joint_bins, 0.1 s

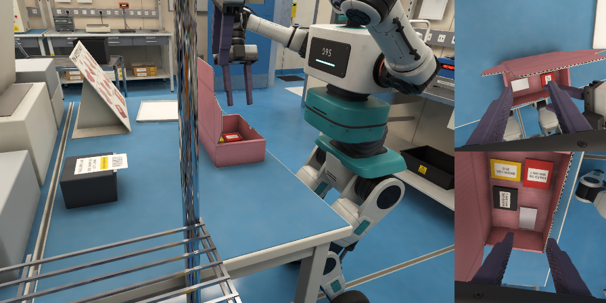R joints 110 32 -95 102 -64 68 -21, 429 -3 156, 0 42 -91, -100 0 0, 52. L joints 124 18 -97 56 -53 101 -136, 522 84 310, -1 -26 -97, 0 -97 26, 56. Torso joints 308. Base. Camera 745 837 431, -28 -85 -45, -95 30 3

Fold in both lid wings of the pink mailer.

135 137 129 129 135 138 125 103 126 113 129 109 127 131 124 112 128 128 128 128
